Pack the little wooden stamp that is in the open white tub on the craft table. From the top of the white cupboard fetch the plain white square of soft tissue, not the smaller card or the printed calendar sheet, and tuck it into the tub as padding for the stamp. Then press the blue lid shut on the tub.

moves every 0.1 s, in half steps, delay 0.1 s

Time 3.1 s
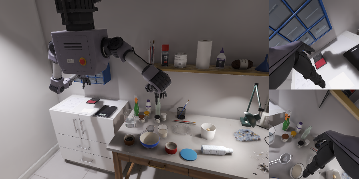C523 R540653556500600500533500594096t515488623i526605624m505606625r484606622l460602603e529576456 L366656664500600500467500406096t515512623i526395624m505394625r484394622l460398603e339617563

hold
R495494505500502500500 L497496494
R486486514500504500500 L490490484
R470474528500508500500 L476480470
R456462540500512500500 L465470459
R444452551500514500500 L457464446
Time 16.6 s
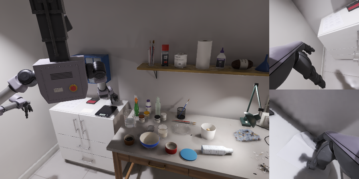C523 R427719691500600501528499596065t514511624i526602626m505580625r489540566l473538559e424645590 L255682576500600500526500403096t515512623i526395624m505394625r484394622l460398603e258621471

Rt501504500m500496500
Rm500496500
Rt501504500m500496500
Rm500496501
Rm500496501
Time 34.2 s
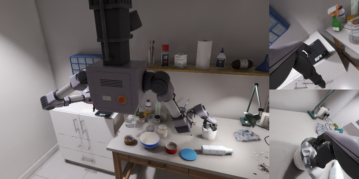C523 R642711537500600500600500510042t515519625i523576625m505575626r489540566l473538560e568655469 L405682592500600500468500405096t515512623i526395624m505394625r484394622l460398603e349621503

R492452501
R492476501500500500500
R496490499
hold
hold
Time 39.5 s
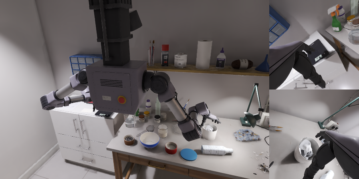C523 R634701531501600500587499549096t515470613i528621614m505623614r482624610l457616593e573651446 L405682592500600500468500405096t515512623i526395624m505394625r484394622l460398603e349621503

R442508450502464502500t499504501i500496502m500499500
R444508450502464502500t500501500i500499501m500499501
R443508448500464502500t500501500m500499500
R443508448500464502500t500504503i500498501m500498501
R442508450500464502500t500507504i500496502m500497501
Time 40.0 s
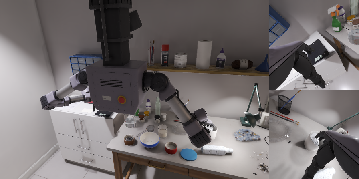C523 R619703517501600500567500574096t515474616i527619616m505621616r482621613l458613595e576641423 L405682592500600500468500405096t515512623i526395624m505394625r484394622l460398603e349621503

R444510450500462500500m500498501
R444510450500462500500t500494497i500503499m500501500
R444510450500464502500t500493496
R443510448500464502500
R443516448500464502500
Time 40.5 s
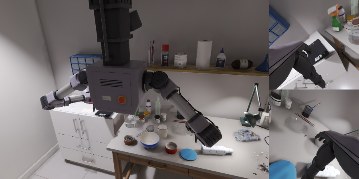C523 R605706504501600500539500592096t515474617i527619616m505620616r482621613l458613595e580626408 L405682592500600500468500405096t515512623i526395624m505394625r484394622l460398603e349621503

R444528450500468502500
R448546454500476502500
R453562459
R462564466
R475552478500500500500
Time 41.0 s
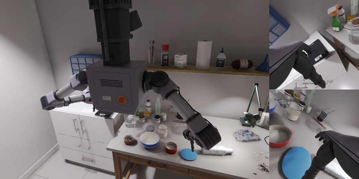C523 R591715492500600500517500599096t515475617i528620616m505620616r482621613l458614595e571625401 L405682592500600500468500405096t515512623i526395624m505394625r484394622l460398603e349621503

R488530488
R497512495
hold
hold
hold
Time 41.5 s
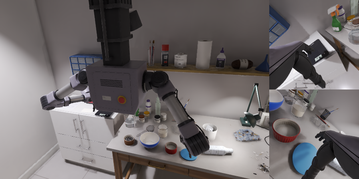C523 R587722489500600500517500599096t515475617i528620616m505620616r482621613l458614595e562631400 L405682592500600500468500405096t515512623i526395624m505394625r484394622l460398603e349621503

hold
hold
hold
R500500498
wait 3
R500514500
R500530500
R500540500
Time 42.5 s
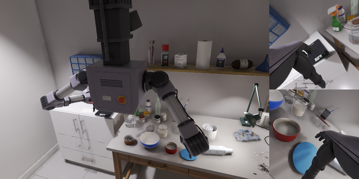C523 R588724489500600500517500599096t515475617i528620616m505620616r482621613l458614595e562631400 L405682592500600500468500405096t515512623i526395624m505394625r484394622l460398603e349621503

R500542500
R500536500
R500528500
R500514498
R500506498
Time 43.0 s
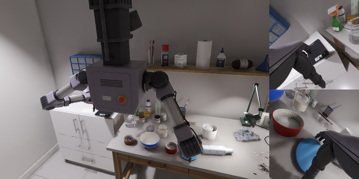C523 R587733489500600500517500599096t515475617i528620616m505620616r482621613l458614595e556638404 L405682592500600500468500405096t515512623i526395624m505394625r484394622l460398603e349621503

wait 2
Rt500499500i500498501m500498502
Rt500504502
Rt501509505m500498502
Ri500498502m500497502
Rt501508504m500497502
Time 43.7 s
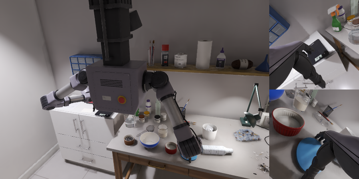C523 R587733488500600500517500599096t515478619i527618617m505619618r482621613l458614595e556639404 L405682592500600500468500405096t515512623i526395624m505394625r484394622l460398603e349621503

Rt501512504i500498501m500496501
Ri500498502m500496502
Rt501509503i500498501
Rt501507502i500497501
Rt501505502i499495502
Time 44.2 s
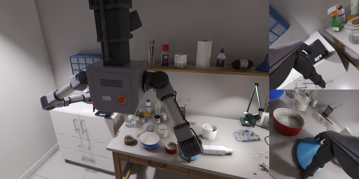C523 R587733488500600500517500599096t516484621i527616619m505616620r482621613l458614594e556639404 L405682592500600500468500405096t515512623i526395624m505394625r484394622l460398603e349621503

Rm500498500
Ri500498501m500499500
R500500500
R500490500
R502476502
R507456505
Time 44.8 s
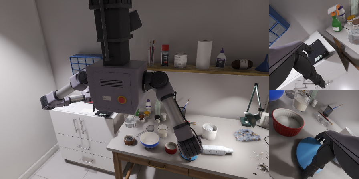C523 R587732489500600500516500599096t517484622i527615619m505615620r482621613l458614594e556638404 L405682592500600500468500405096t515512623i526395624m505394625r484394622l460398603e349621503

R515438510500502500500i500497501
R527424522502506500500t500504501
R538418534502510500500
R552420548502516498500
R563432557504524499500
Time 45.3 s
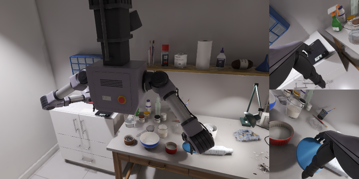C523 R592716493500600500520500598096t517485622i527615619m505616620r482621613l458614594e570627401 L405682592500600500468500405096t515512623i526395624m505394625r484394622l460398603e349621503

R572448565506530499500
R577458567506534497500
R579468570505534497500
R581476570505534497500
R583486574505530497500
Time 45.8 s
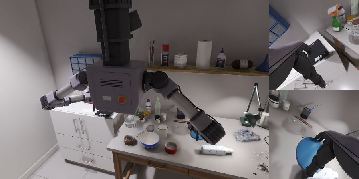C523 R611703509503600504544496590096t517485622i527615619m505616620r482621613l458614594e582625411 L405682592500600500468500405096t515512623i526395624m505394625r484394622l460398603e349621503

R583496572505522497500
R579506572502516498500
R577514569502512498500
R566516562502510498500
R554514550
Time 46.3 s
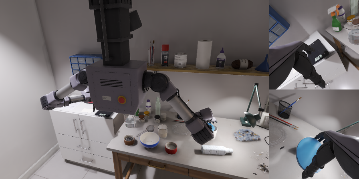C523 R632702527505600506560492579096t517485622i527615619m505616620r482621613l458614594e580642432 L405682592500600500468500405096t515512623i526395624m505394625r484394622l460398603e349621503

R539512536500504498500
R529510526500504500500
R514506514
hold
hold
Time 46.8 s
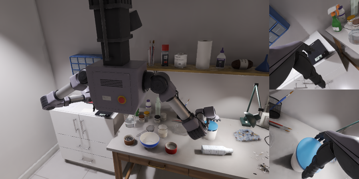C523 R642704536505600506564492577096t517485622i527615619m505616620r482621613l458614594e580647446 L405682592500600500468500405096t515512623i526395624m505394625r484394622l460398603e349621503

R498500498500500498500
hold
hold
R502510500
R502518498
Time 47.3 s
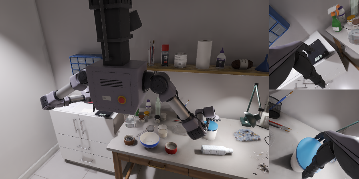C523 R642704536506600506564491577096t517485622i527615619m505616620r482621613l458614594e579647446 L405682592500600500468500405096t515512623i526395624m505394625r484394622l460398603e349621503

R502518498
R502512500
R502510500
R500508502
R502506502
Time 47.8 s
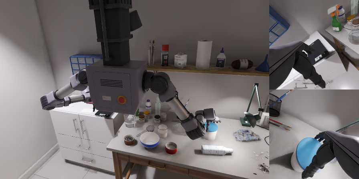C523 R642708536506600506564491577096t517485622i527615619m505616620r482621613l458614594e578649448 L405682592500600500468500405096t515512623i526395624m505394625r484394622l460398603e349621503

R503502505
R505500507
R505500507
R503502505495500503500
R502506502491500507500
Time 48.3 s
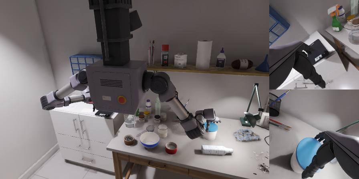C523 R643708537506600507564491577096t517485622i527615619m505616620r482621613l458614594e578649450 L405682592500600500468500405096t515512623i526395624m505394625r484394622l460398603e349621503

R502508502491500509500
R502510502493500507500
R500506500495500503500
hold
hold
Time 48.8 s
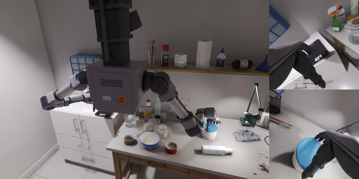C523 R643710537500600500564499577096t517485621i527615619m505616620r482621613l458614594e579649454 L405682592500600500468500405096t515512623i526395624m505394625r484394622l460398603e349621503

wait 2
Rt499492496i500502498m500505498l500501500
Rt499492497i500503498
Ri501505498m500505498
Ri501505498m500502500
Rt500496498i500502499m500499502
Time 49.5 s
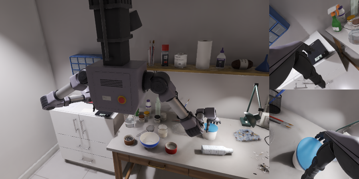C523 R643710537500600500564500577096t516477619i527618617m505620618r482621613l458614594e579649454 L405682592500600500468500405096t515512623i526395624m505394625r484394622l460398603e349621503

Rt500496498l500500501
Rt500496498i500498502m500498502
hold
Rt499498498
Ri500502499m500500501
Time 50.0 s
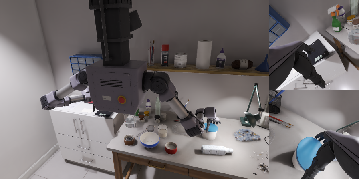C523 R643710537501600500564500577096t516474617i527619618m505619621r482621613l458613595e579649454 L405682592500600500468500405096t515512623i526395624m505394625r484394622l460398603e349621503

Ri500503498
Rt500501501i500503498m500501500
R500498500t500502501m500502500
R502488502t500500501i500500501
R504476503t500499499
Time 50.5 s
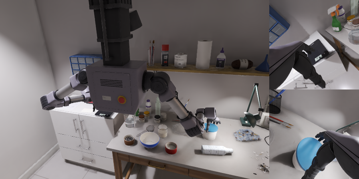C523 R643710537501600500564500577096t515475617i528622616m505621621r482621613l458613596e579649454 L405682592500600500468500405096t515512623i526395624m505394625r484394622l460398603e349621503

R505470505t500498499i500500501m500502500
R504472503i500502499
R502484502t500499500m500502500
R500494500m500502500
Rt500498499i500502499
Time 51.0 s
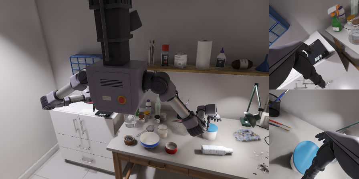C523 R644704538501600500564500577096t516476618i528623616m505624621r482621613l458613595e581647453 L405682592500600500468500405096t515512623i526395624m505394625r484394622l460398603e349621503

Rm500502499
R500500500t499513505i498486507m500481504r500498501l500498501
Ri498478510m500477504r501495504l501495504
Rt500508503i498478508m500477503r501491506l502493505
R500502500t500503501i499486502m500487501r501490507l502493505
Rt500504501i500499499m500495500r501489505l502492505
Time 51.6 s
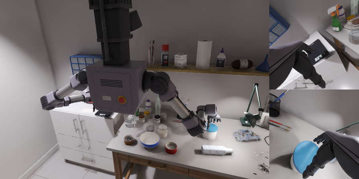C523 R644704538501600500564500577096t515487622i525600626m505603625r483616616l459607600e581647453 L405682592500600500468500405096t515512623i526395624m505394625r484394622l460398603e349621503

Rt500499499m500496500r501489503l502492505
Rt500501500i500500499r501489501l502492504
Rt500502501r501494500l501497502
Rt500507502r500495500l500498501
Rt500509502i500499500r500496500l500498501
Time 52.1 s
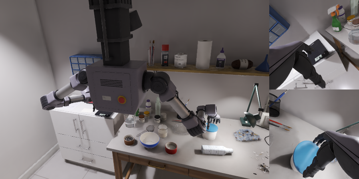C523 R644704538501600500564500577093t515488623i525596625m505595625r485599621l462596606e581647453 L405682592500600500468500405096t515512623i526395624m505394625r484394622l460398603e349621503

Rt500508501
Rt500503501i500498501m500499501
Rt500506501i500496501m500498500
Rt500501500i500501500m500500501
Ri500502500m500501500
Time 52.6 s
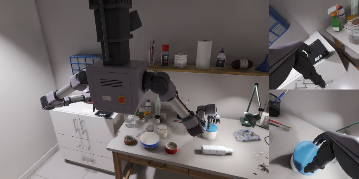C523 R644704538501600500564500577081t515498625i525593626m505594625r485595621l462594607e581647453 L405682592500600500468500405096t515512623i526395624m505394625r484394622l460398603e349621503

R500502500
hold
R500502500
R500502500
hold
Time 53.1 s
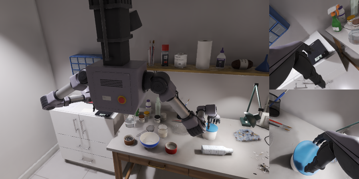C523 R644705538501600500564500577082t515498625i525595626m505595626r485595621l462594607e581647453 L405682592500600500468500405096t515512623i526395624m505394625r484394622l460398603e349621503

R500502500
hold
R500504500
R498510500
R496516497
R494520497
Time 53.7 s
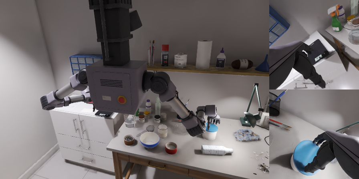C523 R644706538501600500564500577082t515498625i525595626m505595626r485595621l462594607e580648453 L405682592500600500468500405096t515512623i526395624m505394625r484394622l460398603e349621503

R491524493i500501500
R487530490t500506501i500498500m500499500
R484538488t500512501i500495500m500498500
R480544485t501513502m500497501
R478550483t501513501
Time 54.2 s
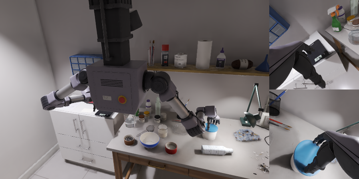C523 R644707538502600501564498577083t514497624i525595626m505595624r485595621l462594607e579648453 L405683592500600500468500405096t515512623i526395624m505394625r484394622l460398603e349621503

R478552483t501511501m500498501
Rt501510501i500497501
Rt501509501m500499501
R478552481t502507501i500498500
Rt502506501i500499500
Rt502505501
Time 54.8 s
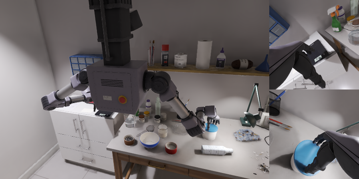C523 R644707538501600500564499577083t513497624i525595625m505595624r485595621l462594607e579649453 L406683593500600500468500405096t515512623i526395624m505394625r484394622l460398603e349621503

R478550483t502504501m500500501
R482540485
R488530488
R493516493t502503500i500499500
R499502496i500499500
R502490498
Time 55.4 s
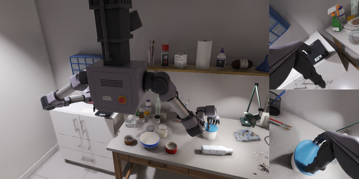C523 R644707538501600500564500577082t514498624i525595625m505596624r485595621l462594607e580648453 L405683592500600500468500405096t515512623i526395624m505394625r484394622l460398603e349621503

R504482501
R504484503t500498500
hold
R498500500
hold
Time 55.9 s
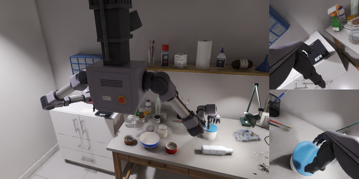C523 R644704538500600500564500577081t515498624i525595625m505595625r485595621l462594607e581647453 L405682592500600500468500405096t515512623i526395624m505394625r484394622l460398603e349621503

Rt500499500i500501500m500501500r500501500l500501500
R498502498t500496500i500505500m500505500r500504500l499503499
R497502495t500493500i501508500m500508500r499507500l499506497
R499502496t500491499i501507500m500510500r499507500l498507496
R500502498t500490497i501509497m500511498r499511498
Rt500490495i501511495m500511496r499512496l498509494
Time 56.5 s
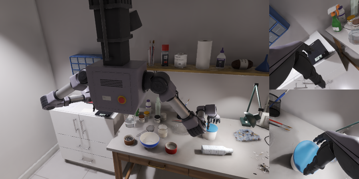C523 R644704537501600500564500577096t515491624i526603625m505603625r484602622l461599605e581647452 L405682592500600500468500405096t515512623i526395624m505394625r484394622l460398603e349621503

R500504502t500488494i501513493m500511494r499511495l498511493
R500504500t500488494i502514492m500511493r499508495l497512491
R500504500i501511493r499507495
Ri501509494
R500504500i501507495
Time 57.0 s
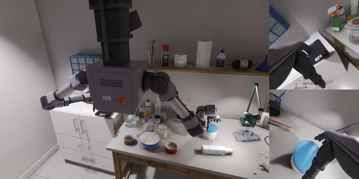C523 R644705537501600500564500577096t515477618i527615620m505620617r483617615l458613596e581647452 L405682592500600500468500405096t515512623i526395624m505394625r484394622l460398603e349621503

Ri501507495
R500504500i501505495
R500512500
R500522500i500502497
R498526500i500498500
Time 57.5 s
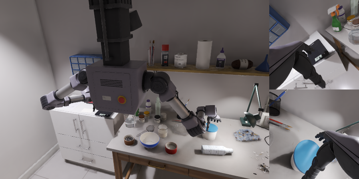C523 R644706537501600500564500577096t515475617i528621616m505621617r482620613l458612596e580648453 L405682592500600500468500405096t515512623i526395624m505394625r484394622l460398603e349621503

R498524500
R500516500
hold
hold
hold
